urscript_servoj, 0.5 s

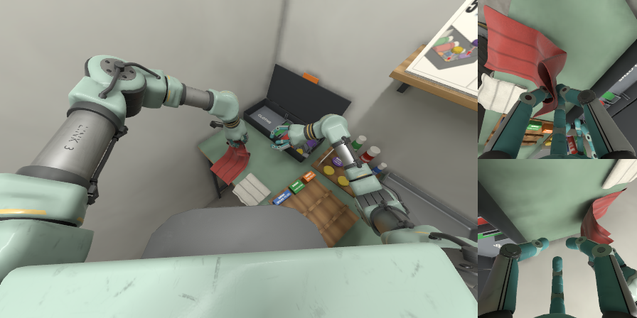R joints 28 32 -19 88 98 -87 -57, 566 -191 917, 33 65 -68, -25 76 60, 32, tips 0 -24 147, 21 12 147, -20 12 147. L joints 93 5 -124 77 110 -52 -86, 564 -33 921, 15 -19 -97, 98 17 12, 0, tips 0 5 147, 2 -9 147, -9 1 147. Torso joints 468. Base. Head -3 56. Camera 98 -5 1491, 55 -3 -83, -5 -100 0
servoj([0.4964, 0.5534, -0.3344, 1.5363, 1.7019, -1.5176, -0.9897]) # right
rq_move(197) # right
set_thumb([0.000, -0.024, 0.147]) # right
set_index([0.021, 0.012, 0.147]) # right
set_middle([-0.020, 0.012, 0.147]) # right
servoj([1.6214, 0.0876, -2.1664, 1.3466, 1.9131, -0.9006, -1.4955]) # left
rq_move(255) # left
set_thumb([0.000, 0.005, 0.147]) # left
set_index([0.002, -0.009, 0.147]) # left
set_middle([-0.009, 0.001, 0.147]) # left
set_torso([0.468])
set_base([0.000, 0.000, 0.0000])
set_head([-0.0523, 0.9790])

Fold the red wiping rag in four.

servoj([0.4944, 0.5518, -0.3331, 1.5325, 1.7006, -1.5154, -0.9959]) # right
set_index([0.020, 0.011, 0.147]) # right
servoj([1.6035, 0.0962, -2.1565, 1.3506, 1.8713, -0.8876, -1.4792]) # left
rq_move(178) # left
set_thumb([0.000, -0.024, 0.127]) # left
set_index([-0.028, 0.016, 0.115]) # left
set_middle([0.029, 0.016, 0.115]) # left
set_torso([0.470])
set_base([0.000, 0.000, -0.0003])
